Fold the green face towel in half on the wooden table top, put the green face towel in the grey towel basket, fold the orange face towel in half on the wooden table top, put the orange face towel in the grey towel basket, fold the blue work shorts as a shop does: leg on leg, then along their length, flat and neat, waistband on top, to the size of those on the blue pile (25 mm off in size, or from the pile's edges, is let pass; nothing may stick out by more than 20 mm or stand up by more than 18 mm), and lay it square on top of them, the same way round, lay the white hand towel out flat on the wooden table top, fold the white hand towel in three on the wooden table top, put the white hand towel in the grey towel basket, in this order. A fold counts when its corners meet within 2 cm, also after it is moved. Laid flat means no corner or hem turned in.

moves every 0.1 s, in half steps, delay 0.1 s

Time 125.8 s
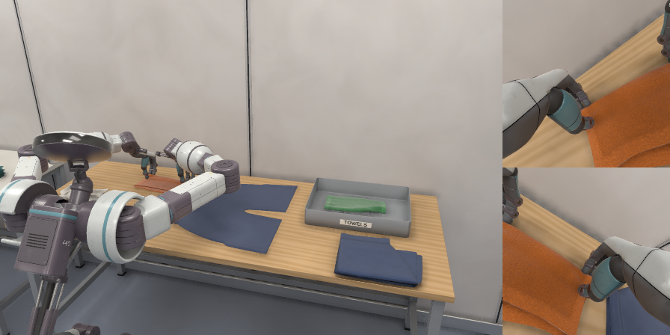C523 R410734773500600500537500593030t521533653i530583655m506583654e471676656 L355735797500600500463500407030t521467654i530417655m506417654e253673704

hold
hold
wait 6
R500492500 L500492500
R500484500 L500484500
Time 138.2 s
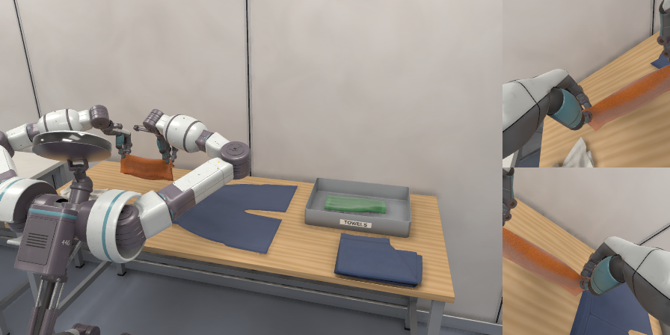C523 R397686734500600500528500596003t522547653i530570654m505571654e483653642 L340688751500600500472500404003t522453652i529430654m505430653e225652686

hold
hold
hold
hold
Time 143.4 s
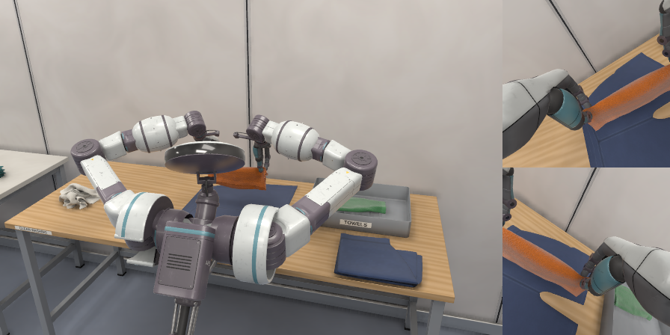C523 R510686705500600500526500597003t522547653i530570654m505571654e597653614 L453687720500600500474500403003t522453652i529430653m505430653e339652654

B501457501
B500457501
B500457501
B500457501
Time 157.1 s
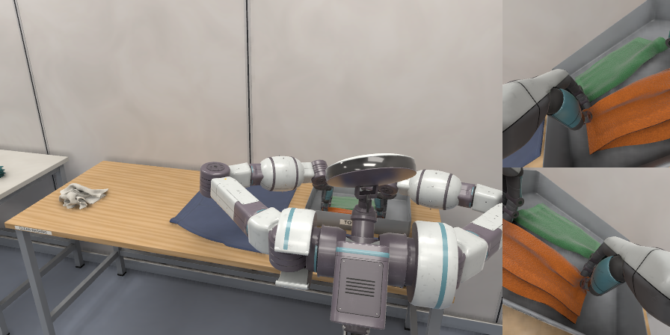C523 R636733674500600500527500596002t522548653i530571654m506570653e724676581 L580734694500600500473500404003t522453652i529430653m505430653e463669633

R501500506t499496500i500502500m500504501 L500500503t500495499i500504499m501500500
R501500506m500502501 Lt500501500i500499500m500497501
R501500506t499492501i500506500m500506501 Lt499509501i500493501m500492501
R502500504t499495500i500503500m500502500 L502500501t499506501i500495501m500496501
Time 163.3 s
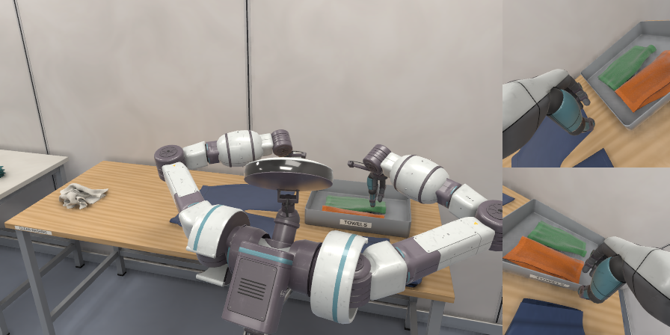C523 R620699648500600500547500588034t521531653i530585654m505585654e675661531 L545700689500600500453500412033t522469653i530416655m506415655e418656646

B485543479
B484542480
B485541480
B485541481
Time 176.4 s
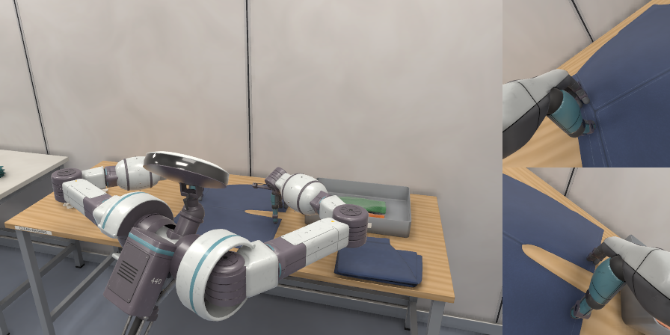C523 R528737692501600503527497596118t522490652i530627654m506630654e579680565 L428738721501600503472503404044t521474653i530410655m506410655e315678646

Ri500504499m500497501
Lt502504500
Ri501505498
Ri501504499 Lt501504500
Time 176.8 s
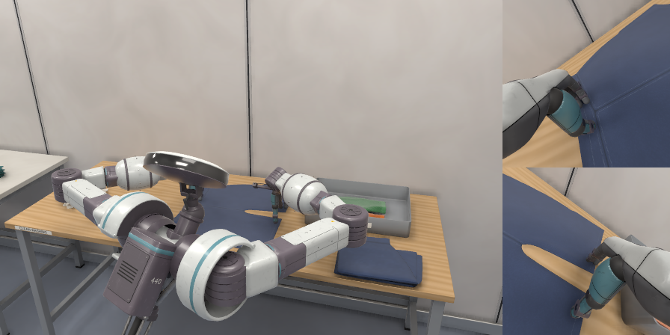C523 R528737692501600503527497596116t522491652i529626655m506628654e579680565 L428737721501600503472503404044t522474653i530410655m506410655e315678646

Ri500501500
hold
hold
hold
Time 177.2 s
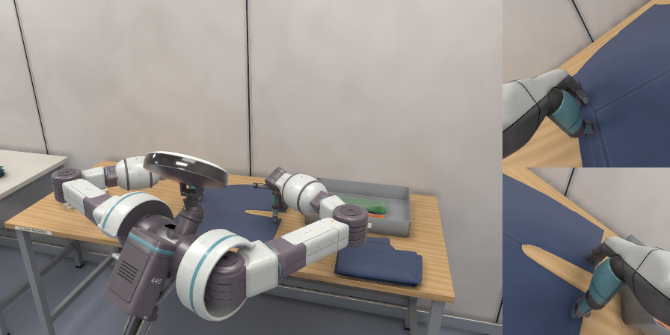C523 R528737692501600503527497596117t522491652i530628654m506628654e579680565 L428738721501600503472503404045t522475653i530410655m506410655e315678646

Rm500497501
hold
hold
Lt500503501
hold
hold
hold
Rm500497500 Lt500503500
hold
hold
hold
Lt500502500
hold
hold
hold
hold
Rm500498501
hold
hold
hold
Lt500502501
hold
hold
Rm500498500
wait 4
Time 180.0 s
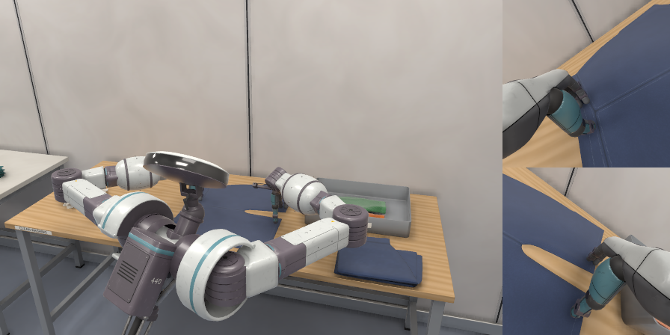C523 R528737692501600503527497596116t522491652i530628654m506628654e579680565 L428738721501600503473503404044t521475653i530410655m506410655e315678646

hold
hold
Lt500503500
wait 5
Rm500499500
Rm500499501
hold
Rt500505502i500498501m500496501
Rt500504501
Rt499505502i500499500m500498500
Rt499502501i500498500m500497500
Rt499505501i500502499m500499500
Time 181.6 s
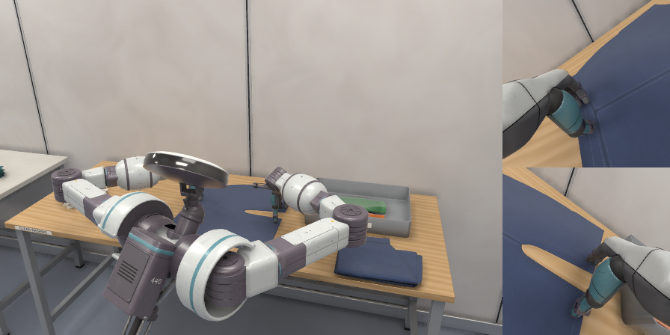C523 R528736692501600503527497596114t522492653i530624655m506627655e579680565 L428738721501600503473503404044t521475653i530410655m506410655e315678646

Rt500510501i501500500m500498500
Rt500516502i500497501m500496501
Rt500519502i500495501m500495500 Lt499502500
Rt500515502
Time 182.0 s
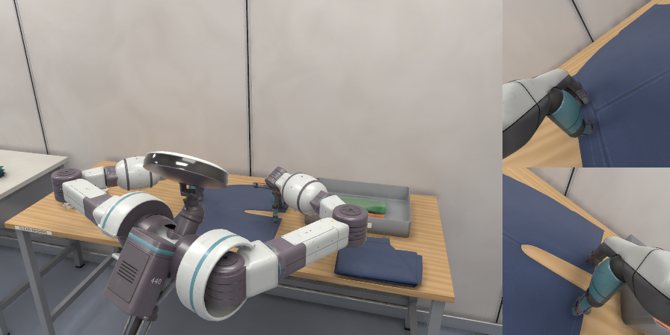C523 R528736692501600502527497596106t521497654i530620656m506626655e579680565 L428738721501600503473503404044t521475653i530410655m506410655e315678646

Rt500513501i500496501m500496500
R502512501500500500500t501511500i500496500m500496500 Lt500502500
Rt501510500
Rt501509500i500496500m500497500
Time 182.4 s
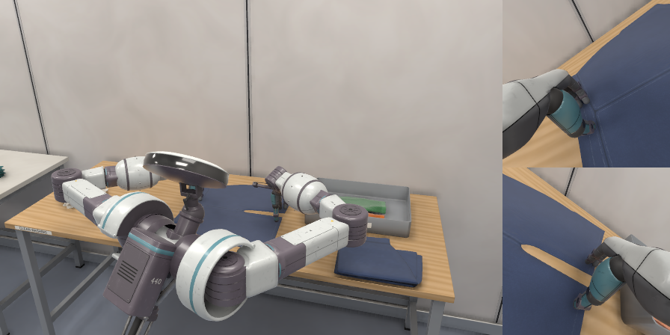C523 R528736692500600502527498596092t521507655i530617657m506621655e579680565 L428738721501600503473503404044t521475653i530410655m506410655e315678646

Rt501509499i500495499m500496500
Rt501509499i500495499m500496500
Rt501509499i500495499m500496500
Rt501509499i500494499m500493500
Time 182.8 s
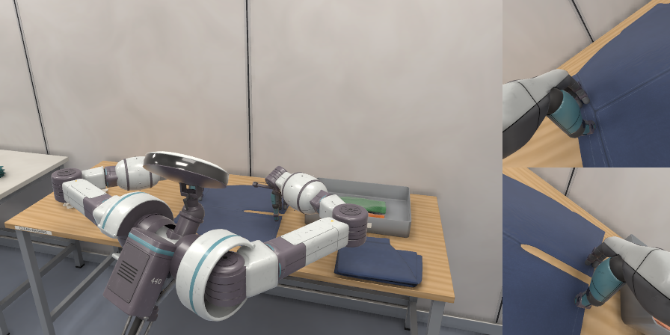C523 R528736692500600501527499596082t521513654i530612656m506617654e579680565 L428738721501600503473503404044t521475653i530410655m506410655e315678646

Rm500493500
Rt500504500m500494500
Rt500501500i500499500
Rt500496500i500501500
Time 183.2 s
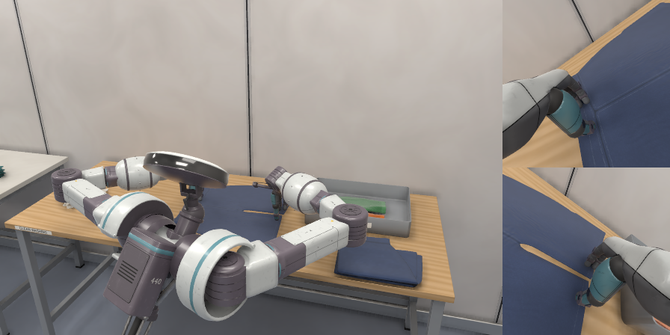C523 R528736692500600502527498596071t522517653i530606655m506611654e579680565 L428738721501600503473503404044t521475653i530410655m506410655e315678646

Rt500491500i500503500m500499500 Lt500502501
Rt500490500
Rt500489500i500503499
Rt500490499i500502499
Rt500492499i500502499
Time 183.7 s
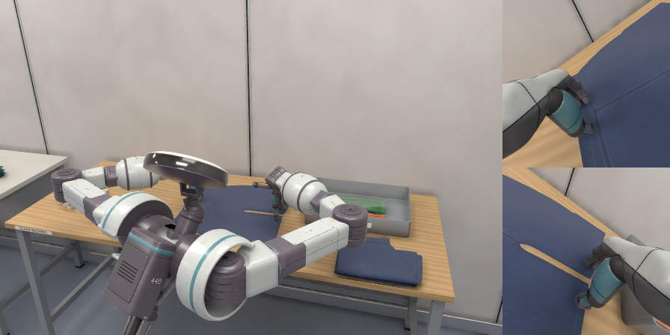C523 R528736692500600502527498596079t521510653i530609655m506610654e579680565 L428738721501600503473503404044t521475653i530410655m506410655e315678646

Rt500496500i500499500
Rt500501500
Rt501509501i500495501m500498501 Lt500502500
Rt501515500i500491500m500496500
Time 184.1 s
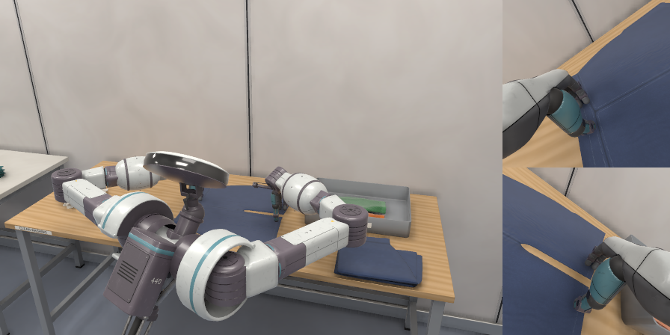C523 R528736692501600502527498596085t521505653i530609654m506610654e579680565 L428737721501600503473503404044t521475654i530410655m506410655e315678646

Rt501520500i500489500m500494500
Rt501518499i500490499m500493499
Rt501514499i500492499m500492499
Ri500494500m500493500
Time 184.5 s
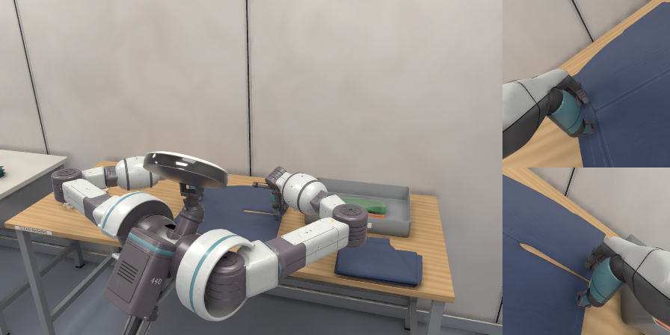C523 R528736692500600502527498596063t521519653i530599654m506606654e579680565 L428738721501600503473503404044t521475653i530410655m506410655e315678646

Rt500504500m500494500
Rt500501500i500499500
Rt500496500i500503500m499499500
Rt500493501i500506501m499501501
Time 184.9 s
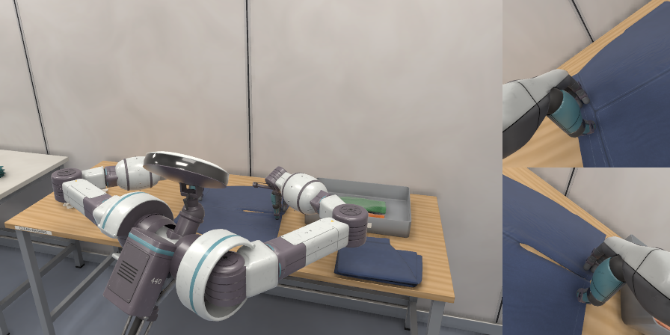C523 R528736692500600502527498596052t522524653i530594654m506599654e579680565 L428738721501600503473503404044t521475653i530410655m506410655e315678646

Rt500492501i500506501
Rt500491501i500505500m500502501
Rt500492501i501504500
Rt500492500
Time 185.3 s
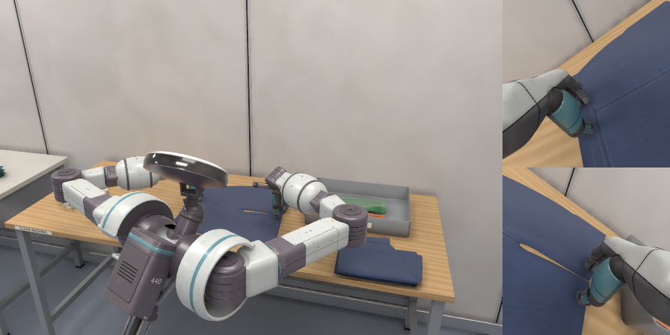C523 R528736692501600502527498596060t521519653i529599655m506600654e579680565 L428738721501600503473503404044t521475653i530410655m506410655e315678646

Rt500496500m500501500
Rt500501500i500499500m500499500
Rt500508500i499496500m500498500
Rt501514499i499492499m500496499
Rt501518498i499490499m500495499
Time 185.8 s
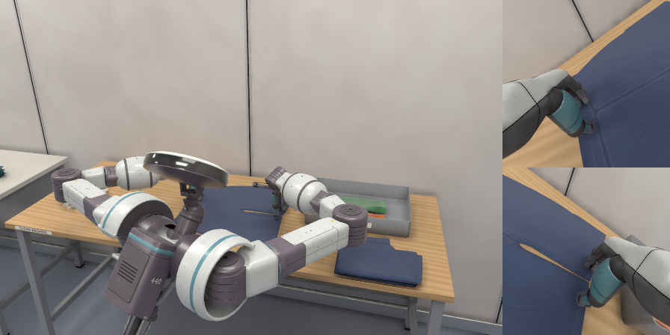C523 R528736692500600502527498596063t521517653i530600655m506600654e579680565 L428738721501600503473503404044t521475653i530410655m506410655e315678646

Rt501517498i500490499m500494499
Rm500494500
Rt501509499i500493499m500494500
Rt500503500
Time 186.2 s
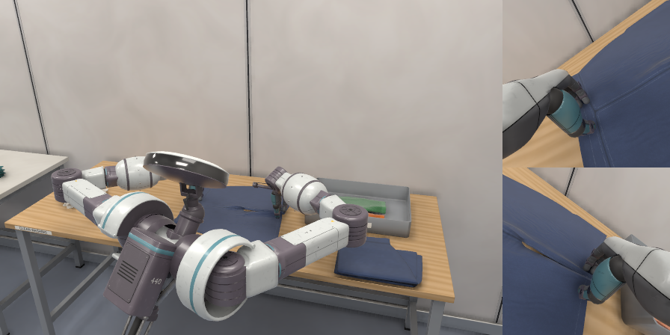C523 R528736692501600502527498596038t522534652i530591654m506593653e579680565 L428738721501600503473503404044t521475653i530410655m506410655e315678646

Rt500500501i500498500
Rt500498501m500498501 Lt501502500
Rt499495501i500501501m500499501
Rt499491501i500502501m500501501
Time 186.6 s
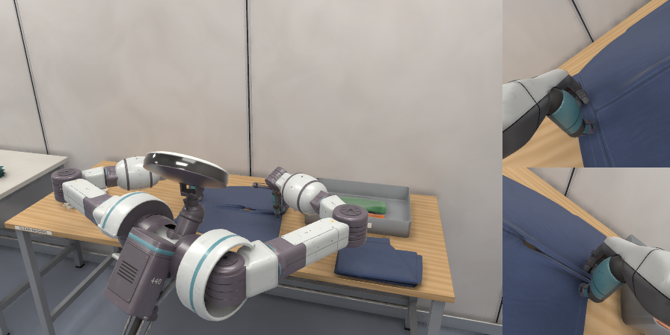C523 R528736692501600502527498596032t522536652i530587654m506590653e579680565 L428738721501600503473503404044t521475653i530410655m506410655e315678646

Rt499489502i500503501
Rt499490501i500504500
Rt500491501m500502500
Rt500491501i500503500m500502501
